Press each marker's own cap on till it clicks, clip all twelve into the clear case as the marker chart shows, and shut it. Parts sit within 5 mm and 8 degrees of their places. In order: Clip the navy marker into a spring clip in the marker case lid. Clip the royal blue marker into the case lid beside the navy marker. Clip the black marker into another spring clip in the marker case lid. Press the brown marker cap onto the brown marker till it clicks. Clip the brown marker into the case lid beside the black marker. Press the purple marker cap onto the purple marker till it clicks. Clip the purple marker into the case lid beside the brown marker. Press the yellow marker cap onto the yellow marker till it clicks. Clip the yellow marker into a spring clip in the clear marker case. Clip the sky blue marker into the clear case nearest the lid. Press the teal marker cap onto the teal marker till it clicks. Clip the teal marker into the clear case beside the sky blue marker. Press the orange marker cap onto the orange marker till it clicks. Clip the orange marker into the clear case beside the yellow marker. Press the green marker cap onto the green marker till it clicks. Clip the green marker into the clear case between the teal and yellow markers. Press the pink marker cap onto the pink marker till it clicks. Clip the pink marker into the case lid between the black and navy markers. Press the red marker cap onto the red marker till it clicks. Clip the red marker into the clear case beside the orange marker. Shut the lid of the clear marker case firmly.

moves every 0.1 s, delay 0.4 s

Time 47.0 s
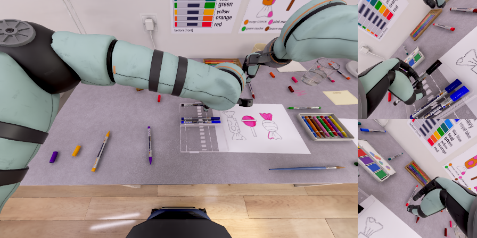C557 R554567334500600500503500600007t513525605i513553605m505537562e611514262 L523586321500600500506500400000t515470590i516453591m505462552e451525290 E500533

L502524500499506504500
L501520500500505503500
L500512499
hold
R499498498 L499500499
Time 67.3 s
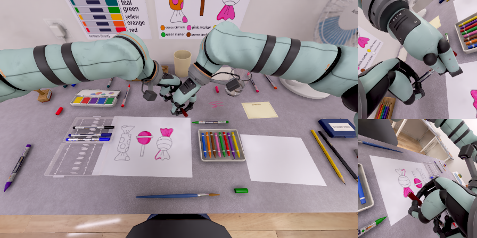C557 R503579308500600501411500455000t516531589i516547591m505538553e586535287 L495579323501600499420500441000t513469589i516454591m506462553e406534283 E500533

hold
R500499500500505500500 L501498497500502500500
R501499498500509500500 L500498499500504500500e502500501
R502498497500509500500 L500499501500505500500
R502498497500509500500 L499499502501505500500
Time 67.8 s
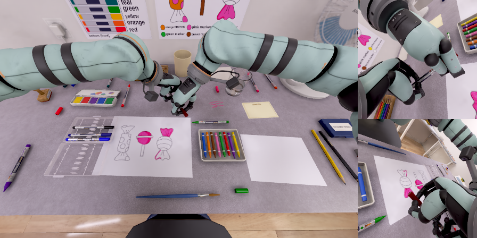C557 R503579308499600501415500448000t516531589i516547591m505538553e585535287 L495579323501600499422500438000t513469589i516454591m506462553e406534283 E500533

R502499497 L499498501501503500500
hold
R500498498
hold
R500498498500500500500t504515492i504482486 Lt506480489i506519482
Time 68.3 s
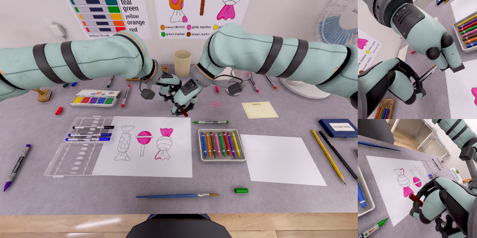C557 R503579307499600501408500461000t513531589i516547591m505538553e589534285 L494579324501600499417500444000t515469589i516454591m506462553e406534283 E500533

Rt501505498i501493496 Lt505484493i504517486
Rt500499500i500500501 Lt505488496i504514490
R500499498500500500500i500501500 Lt504490497i503512492
Rt500499499i500502499 Lt503491497i503510493
Rt500499500i500502499 L500499500500500500500t502491496i502509494
Rt500495500i499507499m500500501 Lt502492496i502508495
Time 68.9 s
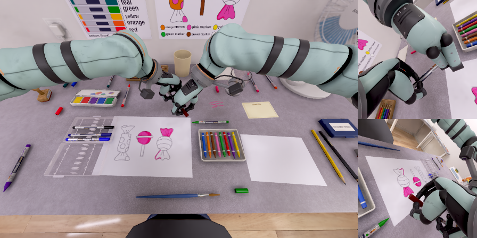C557 R504579307500600501408500461000t512530590i516547591m505538553e589534285 L494579324501600499417500444000t516470590i516455591m506462553e406534283 E500533

Rt502494501m500499505 Li502507495
Rt503493501m500498506 Lt501492496
Rm500499506 Lt501493497
R502498497t501500500m500500505 L499498499
R509498486t500503500m500500502 L492498502
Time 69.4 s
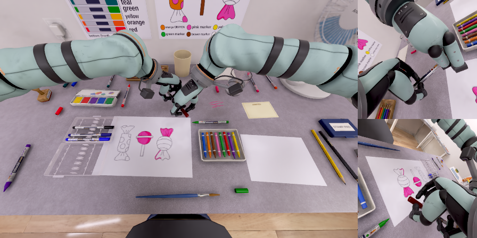C557 R504579307500600501408500461007t511525590i515553591m505538553e589534285 L494579324501600499417500444001t516472591i516455591m506462553e406534283 E500533

R518498476m500500503 L485498505
R531499474t500502500i500499501e531496481 L483498506
R540499478 L481499504500498500500i497507496
R528499486 L469501496500490500500
L455503488500482501500
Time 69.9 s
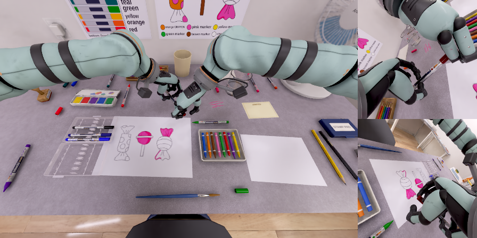C557 R506579303499600501408500461012t514522591i514556591m505536561e592534284 L492579325501600499417500444001t516472591i520455591m506462553e405534282 E500533

L448503485500478500500i501505497
L448503484499477500500
L449503484499477501500
L449503484500477501500
L449503483500478500500
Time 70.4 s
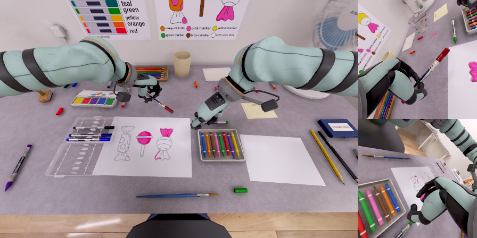C557 R518580296499600501408500461010t514523591i514556592m505536563e605533276 L474581324501600499429500429001t517472591i516455591m506462553e393533275 E500533

L449504483499478500500
L448504484499477501500
L449503485500477501500
L449503484500477501500
L453503485500479501500
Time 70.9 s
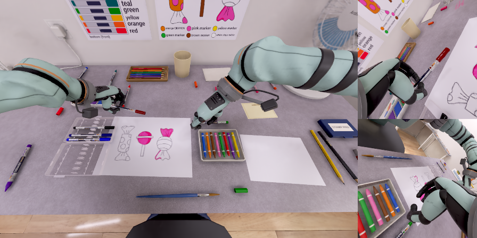C557 R519580296499600501408500461010t514523591i514556592m505536563e605533276 L445584316502600500465500406001t517472591i516454591m506462553e377529253 E500533

L472501490500487500500
L491499497
L500499500499499501500t500493496
hold
R501498499
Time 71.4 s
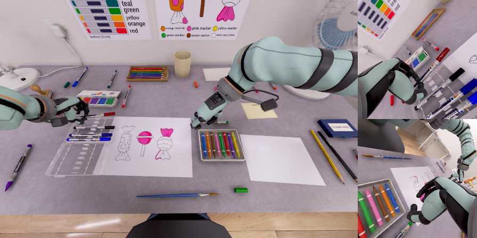C557 R519580296500600501408500461010t514523591i514556592m505536563e605533276 L420586308501600500503500400001t517472591i516454591m506462553e370524232 E500533

hold
hold
hold
L501497499
hold
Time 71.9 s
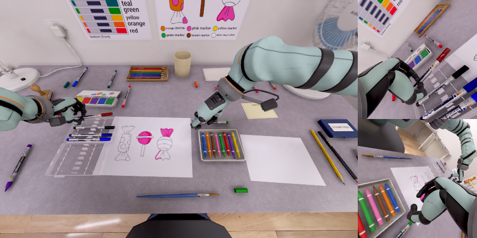C557 R519580296500600501408500461010t514523591i514556592m505536563e605533276 L418586308501600500508500400000t516471591i516454591m506462553e370523230 E500533

hold
hold
L500504499500510496500
L499510499501519492500
L498515499501514494500
L499517499501505498500t499493497i501506497
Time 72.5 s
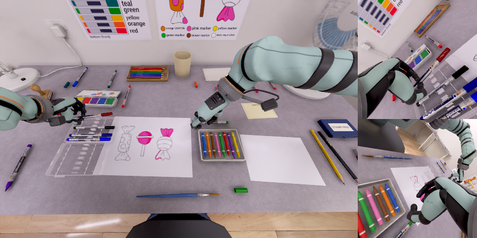C557 R519580296500600501408500461010t514523591i514556592m505536563e605533276 L418586308501600500507500400000t516471591i516454591m506462553e370523230 E500533

L501514499
L501508500
L500502499500500500500
L500499499
hold
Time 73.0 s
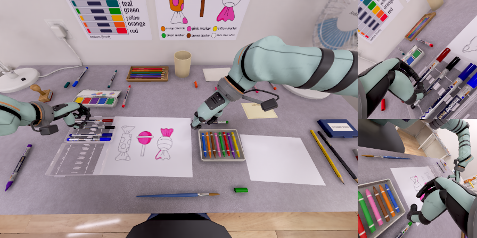C557 R519580296500600501408500461010t514523591i514556592m505536563e605533276 L418592308508600499489500401000t516471591i516454591m506462553e370524228 E500533

hold
L501498500500497499500
L501498500500495498500
hold
L501498499500499500500
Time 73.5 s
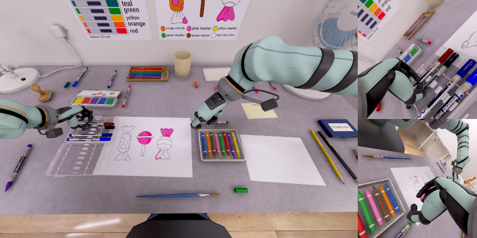C557 R519580296500600501408500461010t514523591i514556592m505536563e605533276 L418595308509600500488501401000t515471591i516454592m506462553e370524229 E500533

hold
hold
Lt500495498i501505498
Lt500498499i500502499
Lt500501500i500499500
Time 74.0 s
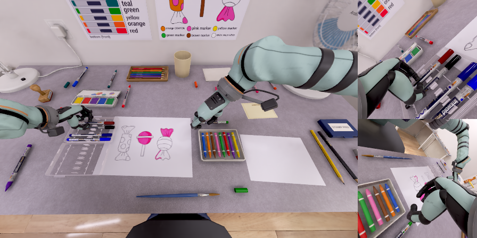C557 R519580296500600501408500461010t514523591i514556592m505536563e605533276 L418595308510599500493500400000t515471591i516454592m506462553e370524229 E500533

Lt500501500
Lt501502500i500498500
Lt501503500i500498500
Lt500504500i499496500
hold
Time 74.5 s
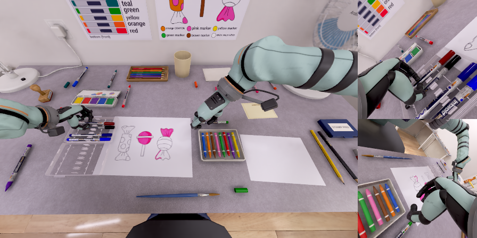C557 R519580296500600501408500461010t514523591i514556592m505536563e605533276 L418595308510599500493500400001t514472591i515453592m506462553e370524229 E500533

hold
hold
L501498499t500501500
L502494497
L505490495
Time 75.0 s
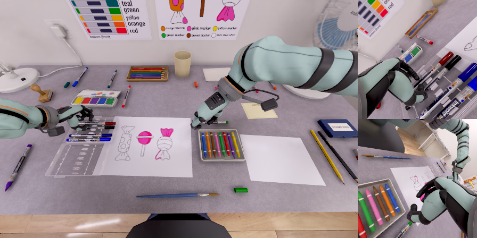C557 R519580296500600501408500461010t514523591i514556592m505536563e605533276 L418595308510599500493500400007t515476591i515449592m506462553e370524229 E500533

L510492491t500499500i500499500m500501504
L514497488t500498500m500502506
L510501491m500501507
L504503496m500500505
L500504499m500499504
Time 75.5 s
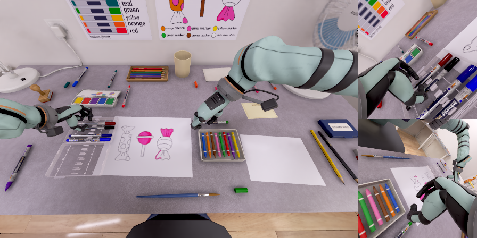C557 R519580296500600501408500461010t514523591i514556592m505536563e605533276 L419594307510599500493500400009t515477591i515448592m506462553e370524228 E500533

L500504499i500499500
hold
L501500499
hold
hold
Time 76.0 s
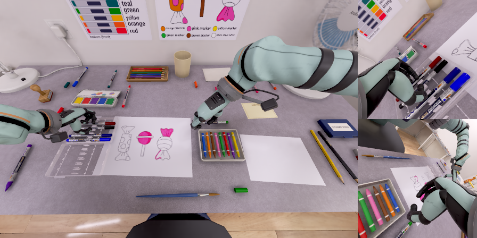C557 R519580296500600501408500461010t514523591i514556592m505536563e605533276 L423595304510599500493501400006t515475591i515448592m506464561e370524229 E500533

hold
hold
hold
L500492499t499503501i499497500
L500485499t499504500
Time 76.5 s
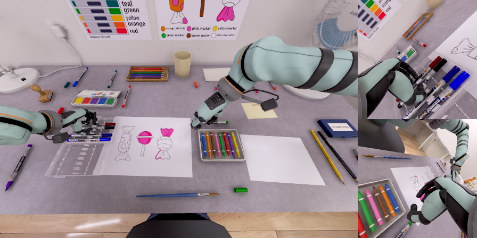C557 R519580296500600501408500461010t514523591i514556592m505536563e605533276 L423595304510599500493501400006t515474590i515447592m506463562e369524229 E500533

L500482499t500503500
R501499501 L501482501500502500500t500501500
R500500513500503500500 L504486506501512500500
R499502526500506500500 L505491512501522501500
R499503531500507500500 L506494515501527502500
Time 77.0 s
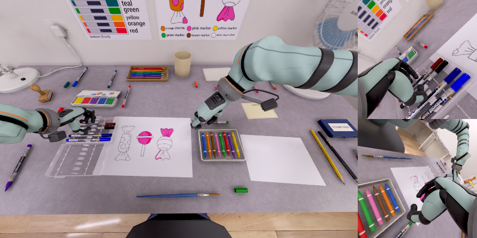C557 R519580296500600501408500461010t514523591i514556592m505536563e605533276 L423593304510599500493500400010t514476591i514445592m506463562e370523228 E500533

R499503532500508500500 L506495516502528502500
R499502531500508500500 L506494515502528501500
R499502530501507500500 L507494514502527501500
R499503531501507500500e485503510 L507494514502528502500e506506526
R499503531501507500500 L506494514502528502500
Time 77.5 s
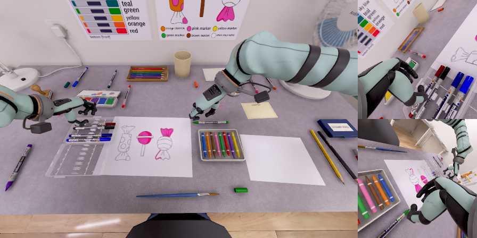C557 R518581304500600500406500467010t514523591i514556592m505536563e602534279 L424587308509600498471501404011t514477591i514444592m506463562e370524230 E500533

R499502532501508500500 L507494515502528501500
R499502531501508500500 L507494514502528501500
R499502530501507500500 L507494514502527502500
R499502531500507500500 L507494514502527502500
R499502531500508500500 L506494514502527501500
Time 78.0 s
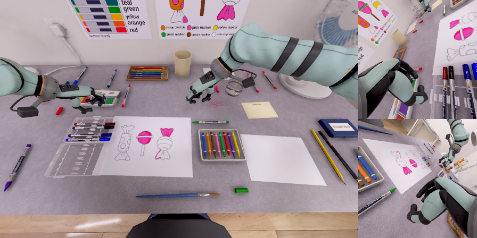C557 R517583324500600500402500481010t514523591i514556592m505536563e595536283 L427584317504600497423502437011t514477591i514444592m506463562e372526241 E500533

R498502528501507500500 L506494513502526501500
R499501517 L504496507501516501500
L502497501
R500497498501501500500
hold
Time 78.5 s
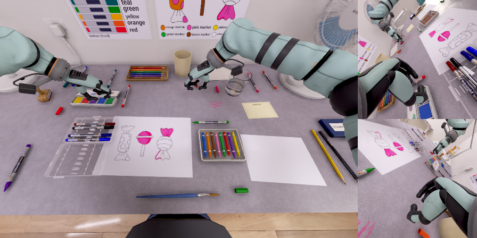C557 R517585342500600499400500496010t514523591i514556592m505536563e584539288 L431582325501600499401501485011t514477591i514444592m506463562e379532257 E500533

hold
hold
R501499499
hold
hold
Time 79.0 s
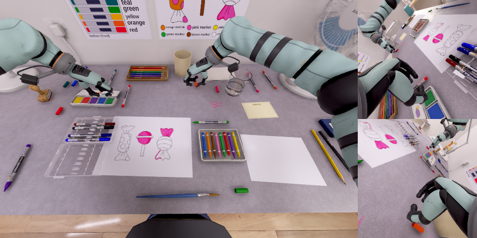C557 R516585346500600500400500500010t514523591i514556592m505536563e581540289 L432581328501600500400501499011t514477591i514444592m506463562e382533262 E500533

R501499499
hold
hold
R501498498
B500503500
B498513500
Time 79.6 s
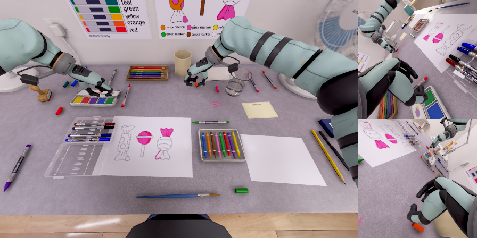C557 R516586346500600500400500499010t514523591i514556592m505536563e581540289 L432581327501600500400501499011t514477591i514444592m506463562e382533262 E500533

L499499499 B496527500
B494540500
B493550500
B492556500
B492558499
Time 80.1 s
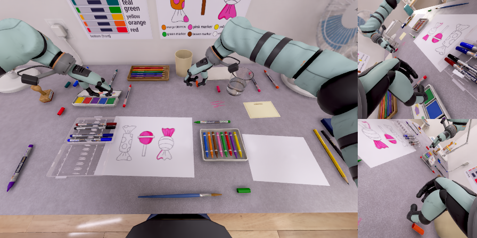C557 R516586346500600500400500499010t514523591i514556592m505536563e581540289 L431580327500600500400500499011t514477591i514444592m506463562e381533262 E500533

B492556499
B493551500
L502498499 B494542501
B496530500
B498516500
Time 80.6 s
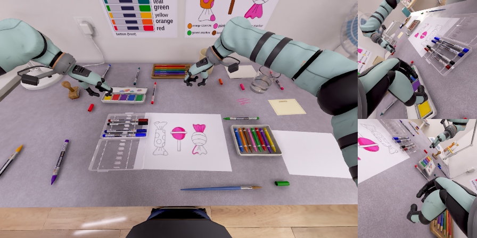C557 R516586346500600500400500499010t514523591i514556592m505536563e585540289 L432581328501600500400501499011t514477591i514444592m506463562e385534262 E500533

hold
hold
hold
hold
hold
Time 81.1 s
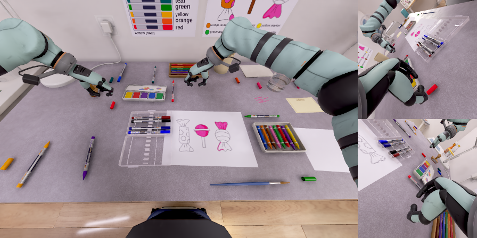C557 R517586346501600500400501499010t514523591i514556592m505536563e583540289 L433581328501600500400501499011t514477591i514444592m506463562e384534262 E500533

hold
hold
hold
L514500481500498500500t500499500i500501500
L527503464500496500500
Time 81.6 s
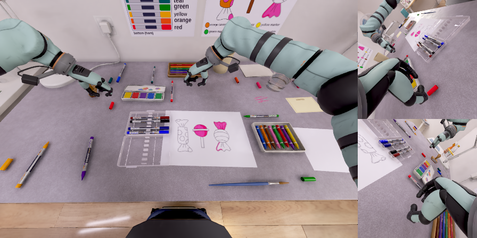C557 R516586346500600500400500499010t514523591i514556592m505536563e581540289 L432581328501600500400501499011t514477591i514444592m506463562e382534262 E500533

L532503458500495500500
L532503457500495500500
L532503458500495500500
L532504458499495500500
L532504458499495500500
